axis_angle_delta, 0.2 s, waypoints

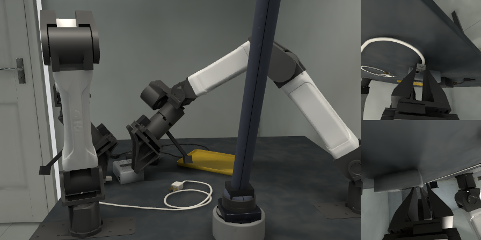R 283 199 41, -22 74 -64, -96 -29 0, 26. L 278 297 22, 18 -51 -84, 95 32 1, 19. Camera -569 170 363, 97 -10 -22, -11 -99 -2

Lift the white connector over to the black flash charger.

right position: -0.3 -0.8 1.1; rotation: -0.86 0.51 -0.06 3.4
left position: 0.0 -1.1 3.7; rotation: -0.43 0.14 0.89 10.7; gripper: 1.4
